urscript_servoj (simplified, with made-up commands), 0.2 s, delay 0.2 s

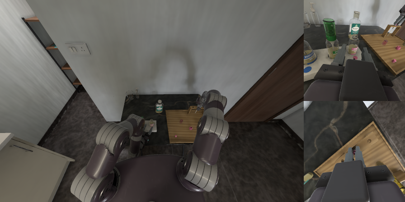R joints 33 62 20 50 0 27 0, 571 -517 133, 30 -19 -94, -55 -84 -1, 10. L joints -31 61 58 84 0 -102 0, 414 -20 105, 85 -50 -18, -51 -86 -1, 50. Torso joints 760. Base. Head -6 49. Camera 21 -10 888, 66 -6 -75, -10 -100 0
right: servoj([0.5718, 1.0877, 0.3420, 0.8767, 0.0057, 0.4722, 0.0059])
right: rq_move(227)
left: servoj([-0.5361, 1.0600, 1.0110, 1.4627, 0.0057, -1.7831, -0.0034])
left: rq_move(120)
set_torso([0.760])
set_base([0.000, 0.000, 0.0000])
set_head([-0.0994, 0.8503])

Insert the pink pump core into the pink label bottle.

right: servoj([0.5715, 1.0517, 0.3430, 0.8975, 0.0063, 0.4866, 0.0055])
right: rq_move(255)
left: servoj([-0.5359, 1.0596, 1.0115, 1.4632, 0.0056, -1.7842, -0.0034])
set_base([0.000, 0.000, -0.0001])
